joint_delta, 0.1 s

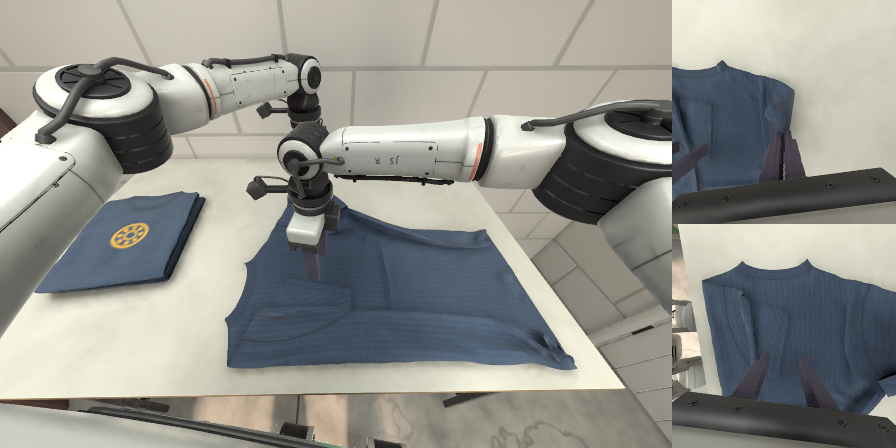R joints 99 -4 -101 78 -79 81 -7, 421 89 96, -1 0 -100, 100 -4 -1, 52. L joints 101 9 -111 41 112 -87 -49, 626 145 138, 0 0 -100, 98 21 0, 4. Torso joints 332. Base. Head 8 46. Camera 150 11 502, 69 10 -72, 14 -99 0

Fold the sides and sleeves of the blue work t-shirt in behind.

R479475487479483479510499 L500500500500500500499496 B500500500 E500500
